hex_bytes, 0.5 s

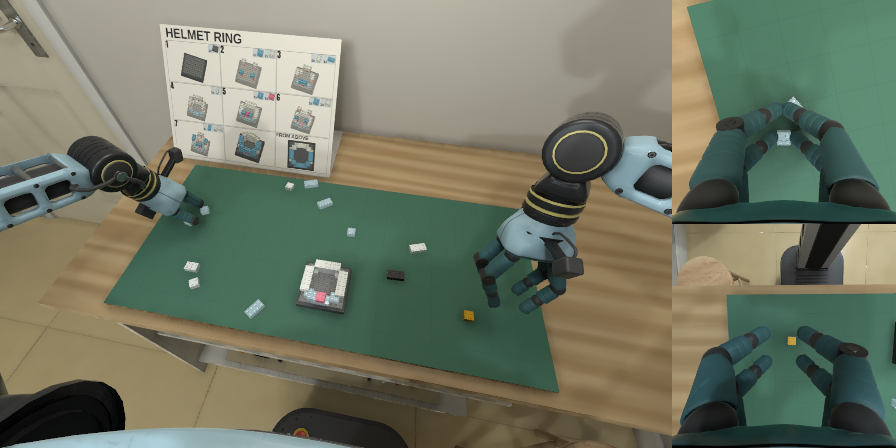R 253 423 187, -7 93 -36, -98 -1 19, 27, tips 19 -22 131, 19 21 131, -19 22 131, -19 -22 131. L -316 523 422, 16 93 34, 91 0 -42, 0, tips 19 4 131, 19 -8 131, -19 -14 131, -19 15 131. Base. Head 10 53. Camera 1354, 0 80 59, 100 0 0

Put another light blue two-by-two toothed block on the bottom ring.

800800800800800800C2380080080080080080080080080080080080085382E72181E7F97B0FFF80080080080080D7FB800800800800800800800800800800800
